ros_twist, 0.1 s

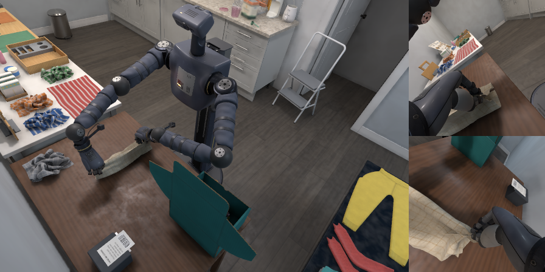R 649 3 85, -4 -21 -98, -3 98 -21, 0, tips 14 40 124, 22 51 126, 3 51 125, -13 47 121, -28 49 109. L 377 -8 86, -5 -21 -98, -4 98 -21, 0, tips 15 -40 124, 22 -50 126, 6 -50 124, -12 -47 122, -28 -49 109. Base. Camera 868 768 1057, -55 -44 -71, -70 71 11

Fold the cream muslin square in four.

right_twist: {linear: {x: -0.011, y: 0.026, z: -0.024}, angular: {x: -0.06, y: -0.01, z: 0.00}}
right_gripper: {position: 0.000}
right_thumb: {thumb_x: 0.000, thumb_y: 0.000, thumb_z: 0.000}
right_index: {index_x: 0.000, index_y: 0.000, index_z: 0.000}
right_middle: {middle_x: 0.000, middle_y: 0.000, middle_z: 0.000}
right_ring: {ring_x: 0.000, ring_y: 0.000, ring_z: 0.000}
right_little: {little_x: 0.000, little_y: 0.000, little_z: 0.000}
left_twist: {linear: {x: 0.002, y: 0.038, z: -0.040}, angular: {x: -0.08, y: 0.00, z: 0.00}}
left_gripper: {position: 0.001}
left_thumb: {thumb_x: 0.000, thumb_y: 0.000, thumb_z: 0.000}
left_index: {index_x: 0.000, index_y: 0.000, index_z: 0.000}
left_middle: {middle_x: 0.000, middle_y: 0.000, middle_z: 0.000}
left_ring: {ring_x: 0.000, ring_y: 0.000, ring_z: 0.000}
left_little: {little_x: 0.000, little_y: 0.000, little_z: 0.000}
cmd_vel: {linear: {x: 0.000, y: 0.000}, angular: {z: 0.00}}
